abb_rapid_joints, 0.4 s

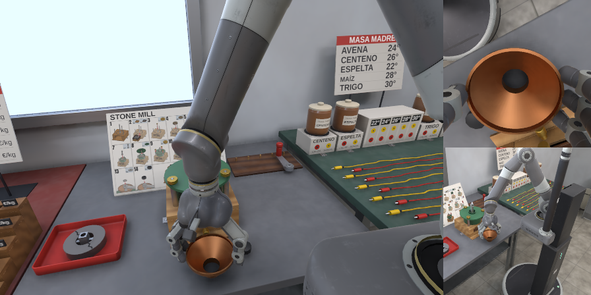R joints -40 26 9 130 -17 29 -13, 326 302 68, 0 0 -100, 45 89 0, 110, tips 0 -70 175, 30 56 178, 0 63 177, -30 57 178. Torso joints 769. Base. Camera -80 323 533, 89 -13 -44, -16 -99 -3
MoveAbsJ [-40.3,26.0,9.2,129.7,-17.2,28.8,-12.8], vmax, fine, tool0;
g_MoveTo 110.1;
Set_thumb [0.0,-70.3,175.4];
Set_index [30.3,55.8,178.0];
Set_middle [0.0,63.1,177.4];
Set_ring [-30.3,56.6,177.9];
Set_torso [768.9];
Set_base [0.0,0.0,0.0];

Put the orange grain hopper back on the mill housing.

MoveAbsJ [-37.8,20.5,11.1,128.6,-17.1,36.6,-17.6], vmax, fine, tool0;
g_MoveTo 95.4;
Set_thumb [0.0,-54.2,176.6];
Set_index [30.3,49.1,178.0];
Set_middle [0.0,49.3,177.5];
Set_ring [-30.3,50.7,177.9];
Set_base [-0.1,0.0,0.0];
